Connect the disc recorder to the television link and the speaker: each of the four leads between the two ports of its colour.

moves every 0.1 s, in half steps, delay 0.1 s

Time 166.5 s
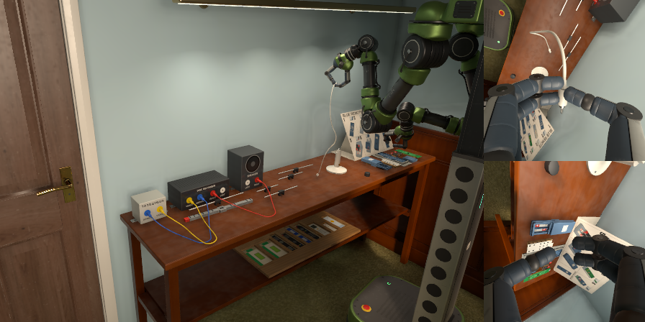C521 R701655725475576560422447535020t500481630i512518631m488518630e779609660 L610576696477597513413474542001t500508626i512491630m488488631e650603648

R457504494490506517500 L438578432486488492500
R459504494491506516500 L438578432488490492500
R459504493491506516500 L438578432491490491500
R459504494493506516500 L438578432493490492500
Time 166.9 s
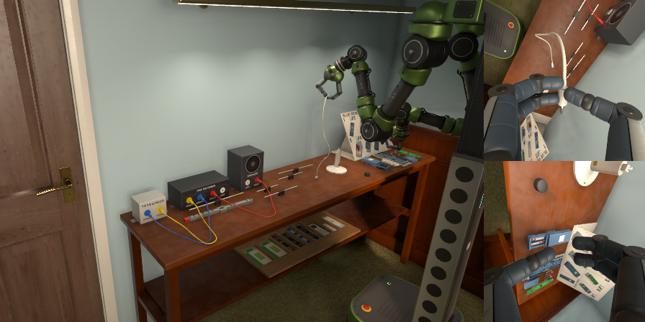C521 R694656724470577557429442540020t500481630i512518631m488518630e776611661 L600589686481598504410481538001t500508626i512491630m488488631e647609636

R459506493493506516500 L438578434493490492500
R459506494490506517500 L438578434495492491500
R459504494490506517500 L438580434495492491500
R459504494490508517500 L439582437497492492500
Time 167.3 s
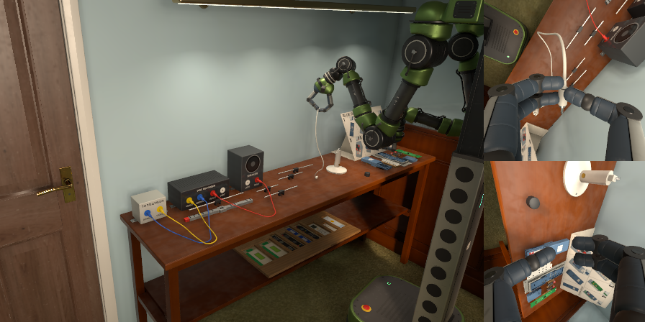C521 R687657723465576555436438546020t500481630i512518631m488518630e772612663 L589602675486599499407487534001t500508626i512491630m488488631e647613625

R459504494491508516500 L439582437499492493500
R459506494491506516500 L440582440499492493500
R457506494491506516500 L440584440501494494500
R457506494488506517500 L440586440501494494500
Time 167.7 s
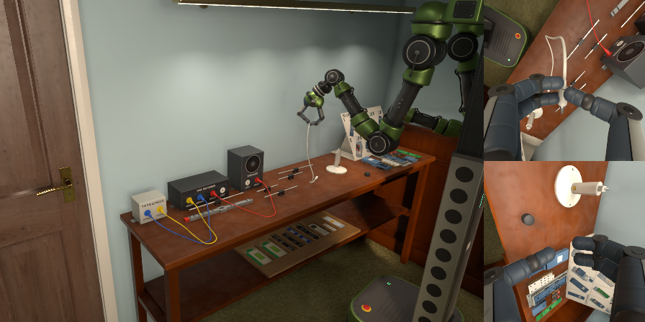C521 R680658723461576552444435552020t500481630i512518631m488518630e769614664 L579616665491600497405493530001t500508626i512491630m488488631e648616615

R457504494488506517500 L441584442502494495500
R460504495489506515500 L447578447503494497500
R467502496492506514500 L453568452503496497500
R473502497493506510500 L465554462503496499500
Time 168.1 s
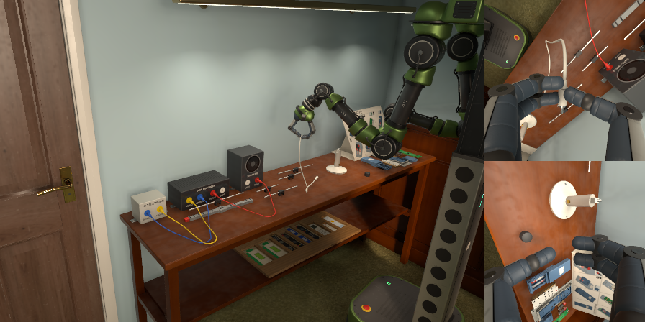C521 R672659722456575549452434558020t500481630i512518631m488518630e765615666 L569629656495600498404496527001t500508626i512491630m488488631e650617609

R481502498494504508500 L474540471503498499500
R488500497 L486522483
R496500498
L499502497
